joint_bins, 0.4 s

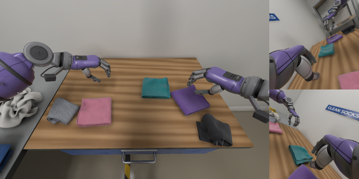R joints 37 97 -30 128 127 -4 -47, 457 -236 937, 36 31 -88, 67 57 47, 26, tips 15 26 124, 21 67 125, 4 68 125, -13 67 122. L joints 84 59 -56 101 107 -47 -42, 535 143 919, 14 -32 -94, -39 85 -35, 35, tips 15 -22 124, 21 -72 125, 4 -72 126, -12 -72 122. Torso joints 380. Base. Head 0 50. Camera 179 0 1254, 64 0 -77, 0 -100 0

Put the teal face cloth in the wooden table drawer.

128 128 128 128 128 128 128 70 128 128 128 128 128 128 128 128 128 128 128 128 146 87 112 101 122 105 116 92 128 128 128 128 128 128 128 128 128 128 128 128 128 128 128 128 128 128
